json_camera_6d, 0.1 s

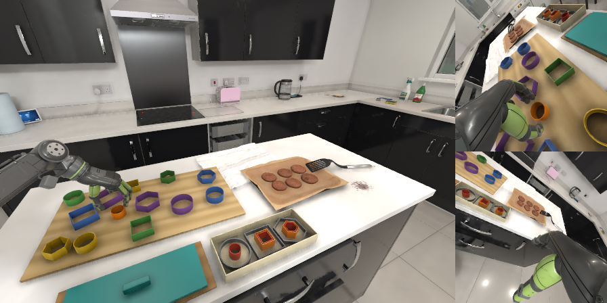R 419 147 249, 0 89 46, -16 -45 88, 96, tips 15 -12 123, 21 106 124, 4 106 125, -13 107 122, -28 104 102. L -366 170 615, 0 89 46, -92 18 -36, 51, tips 15 -14 124, 24 -81 125, 7 -80 125, -10 -41 66, -21 -40 59. Base. Camera 1442, 0 -89 -46
{"right": {"position": [0.419, 0.147, 0.249], "rotation": [-0.987, 0.070, -0.142, -0.158, -0.452, 0.878], "gripper": 0.096, "thumb": [0.015, -0.012, 0.123], "index": [0.021, 0.106, 0.124], "middle": [0.004, 0.106, 0.125], "ring": [-0.013, 0.107, 0.122], "little": [-0.028, 0.104, 0.102]}, "left": {"position": [-0.366, 0.170, 0.615], "rotation": [0.399, 0.419, -0.816, -0.917, 0.179, -0.356], "gripper": 0.051, "thumb": [0.015, -0.014, 0.124], "index": [0.024, -0.081, 0.125], "middle": [0.007, -0.080, 0.125], "ring": [-0.010, -0.041, 0.066], "little": [-0.021, -0.040, 0.059]}, "base": [0.000, 0.000, 0.000]}

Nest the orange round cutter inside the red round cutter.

{"right": {"position": [0.419, 0.146, 0.249], "rotation": [-0.987, 0.069, -0.143, -0.159, -0.454, 0.877], "gripper": 0.096, "thumb": [0.015, -0.012, 0.123], "index": [0.021, 0.106, 0.124], "middle": [0.004, 0.106, 0.125], "ring": [-0.013, 0.107, 0.122], "little": [-0.028, 0.104, 0.102]}, "left": {"position": [-0.364, 0.177, 0.621], "rotation": [0.399, 0.425, -0.813, -0.917, 0.181, -0.355], "gripper": 0.051, "thumb": [0.015, -0.014, 0.124], "index": [0.024, -0.081, 0.125], "middle": [0.007, -0.080, 0.125], "ring": [-0.010, -0.041, 0.066], "little": [-0.021, -0.040, 0.059]}, "base": [0.000, 0.000, 0.000]}
